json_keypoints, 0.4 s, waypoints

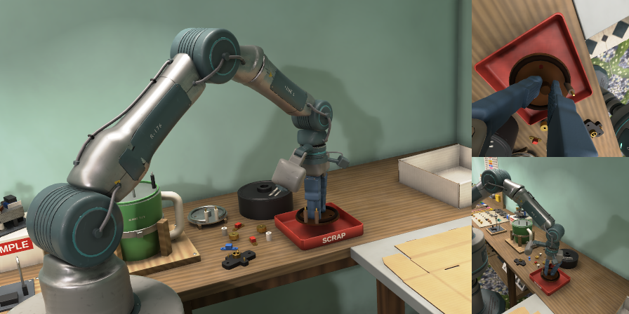R 548 -377 55, -9 3 -100, -95 29 10, 17. Camera -866 -457 681, 93 17 -31, 15 -98 -10
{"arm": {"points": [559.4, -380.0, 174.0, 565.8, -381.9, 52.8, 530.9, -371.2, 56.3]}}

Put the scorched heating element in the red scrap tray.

{"arm": {"points": [559.8, -379.8, 146.1, 558.6, -379.4, 25.7, 539.1, -373.4, 27.6]}}
